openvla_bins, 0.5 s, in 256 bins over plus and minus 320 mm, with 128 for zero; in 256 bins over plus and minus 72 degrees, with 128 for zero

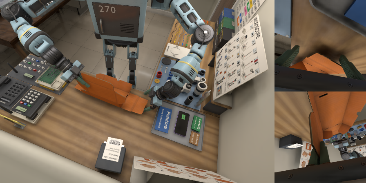R -258 -37 759, 63 63 45, 39 -77 51, 3. L 50 63 896, -63 36 69, -10 84 -53, 108. Base. Camera 1612, 7 -53 -85

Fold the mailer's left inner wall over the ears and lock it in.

131 135 136 131 123 131 0 123 121 123 126 128 128 251 128 128 128
